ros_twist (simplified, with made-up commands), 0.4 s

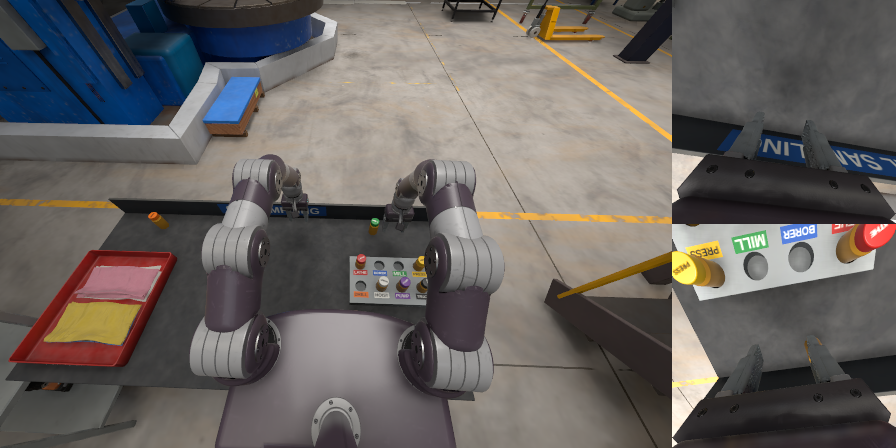R 522 -202 134, -1 0 -100, -3 100 0, 62. L 562 184 129, 0 0 -100, -3 100 0, 54. Base. Camera 16 3 879, 57 3 -82, 5 -100 0

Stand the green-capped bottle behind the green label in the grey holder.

right_twist: {linear: {x: 0.106, y: 0.101, z: -0.018}, angular: {x: 0.00, y: 0.00, z: 0.00}}
right_gripper: {position: 0.062}
left_twist: {linear: {x: 0.001, y: 0.001, z: -0.001}, angular: {x: 0.00, y: 0.00, z: 0.00}}
left_gripper: {position: 0.054}
cmd_vel: {linear: {x: 0.000, y: 0.000}, angular: {z: 0.000}}
